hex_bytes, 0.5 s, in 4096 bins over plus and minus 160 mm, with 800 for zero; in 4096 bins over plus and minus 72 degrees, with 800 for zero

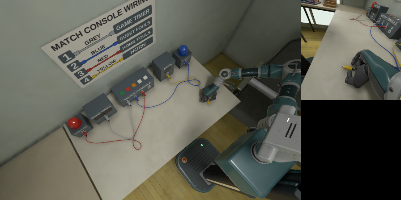R 366 1036 405, 11 90 -42, -97 1 -24, 12, tips 17 28 107, 17 66 108, 7 43 74, -10 40 66, -21 39 60. Base. Camera 1042, -4 92 38, 100 4 0

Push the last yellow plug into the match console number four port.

8077F385A8127FA7E0E0E800800800800800800800800800800800800800800800800800800
